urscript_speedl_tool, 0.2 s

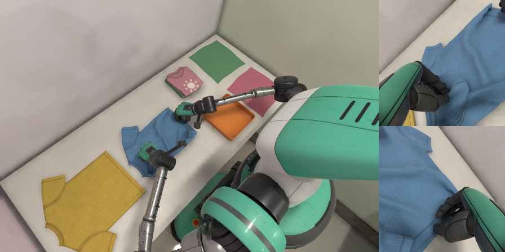R 58 975 538, -1 100 1, -94 -1 33, 10, tips 15 34 125, 21 60 126, 4 59 126, -13 60 121, -28 62 109. L -69 952 339, 1 100 0, 66 -1 -75, 0, tips 15 -40 125, 22 -53 126, 4 -51 126, -12 -47 122, -27 -49 109. Base. Camera 992, 9 88 46, 100 -10 0

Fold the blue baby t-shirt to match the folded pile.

speedl(in_tool([0.000, 0.000, 0.000, 0.00, 0.00, 0.00]), a=5) # right
rq_move(222) # right
set_thumb([0.000, 0.000, 0.000]) # right
set_index([0.000, 0.000, 0.000]) # right
set_middle([0.000, 0.000, 0.000]) # right
set_ring([0.000, 0.000, 0.000]) # right
set_little([0.000, 0.000, 0.000]) # right
speedl(in_tool([0.001, -0.010, 0.021, 0.00, 0.00, 0.00]), a=5) # left
rq_move(255) # left
set_thumb([0.000, 0.000, 0.000]) # left
set_index([0.000, 0.000, 0.000]) # left
set_middle([0.000, 0.000, 0.000]) # left
set_ring([0.000, 0.000, 0.000]) # left
set_little([0.000, 0.000, 0.000]) # left
set_base([0.000, 0.000, 0.00])
